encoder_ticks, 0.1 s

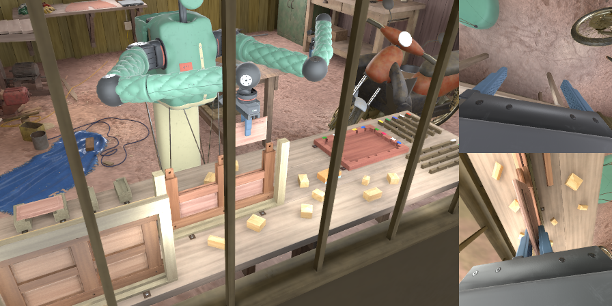R joints 97 33 -84 85 95 -100 -33, 882 -142 356, 0 0 -100, -100 9 0, 13. L joints 87 15 79 124 86 101 41, 247 769 281, 0 0 -100, 0 100 0, 110. Torso joints 665. Base. Camera 1906 -811 1038, -73 43 -54, 51 86 0
3152,2429,1098,3013,3125,908,1678,13,3039,2221,2950,3460,3028,3202,2510,110,665,0,0,2048

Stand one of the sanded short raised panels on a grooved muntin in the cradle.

3147,2423,1097,3002,3118,912,1670,0,3040,2221,2950,3460,3028,3202,2510,110,665,0,0,2048
